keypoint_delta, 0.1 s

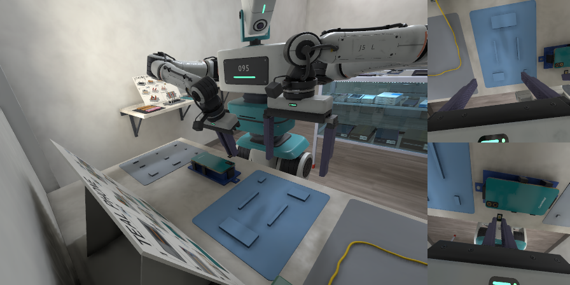R 33 332 664, 27 92 27, -71 -1 71, 13. L 176 271 452, 0 100 0, -71 0 71, 128. Base. Camera 393, -4 40 92, 99 10 0

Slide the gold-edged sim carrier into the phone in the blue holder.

R496510497495500503504501494 L500500500 B500500500
